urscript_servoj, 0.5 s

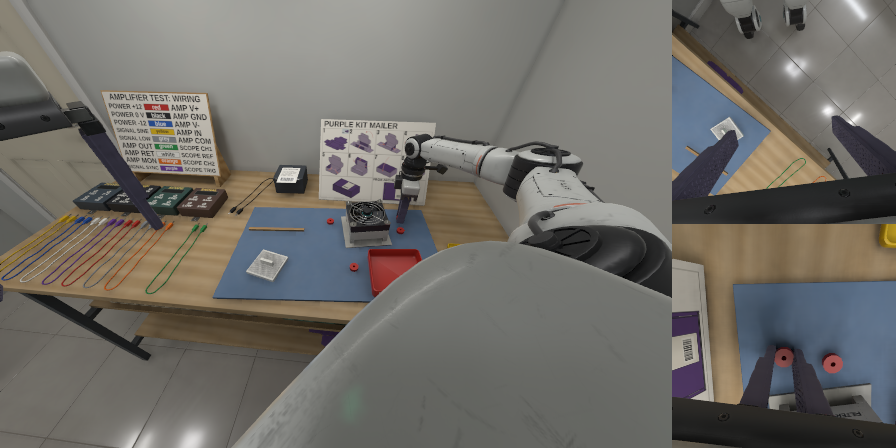R joints 36 79 -46 63 86 -78 -52, 375 -656 23, 0 1 -100, -53 85 1, 23. L joints 125 11 -98 77 124 -97 66, 441 15 363, 0 0 -100, 0 100 0, 128. Torso joints 395. Base. Head -47 43. Camera 127 -60 549, 50 -53 -68, -73 -69 0
servoj([0.6312, 1.3737, -0.8006, 1.0961, 1.5070, -1.3603, -0.9025]) # right
rq_move(209) # right
servoj([2.1895, 0.1855, -1.7172, 1.3407, 2.1666, -1.6873, 1.1468]) # left
rq_move(0) # left
set_torso([0.395])
set_base([0.000, 0.000, 0.0000])
set_head([-0.8121, 0.7488])

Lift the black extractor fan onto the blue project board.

servoj([0.6362, 1.3828, -0.7958, 1.1080, 1.5068, -1.3709, -0.8996]) # right
rq_move(179) # right
set_base([0.000, 0.000, 0.0003])
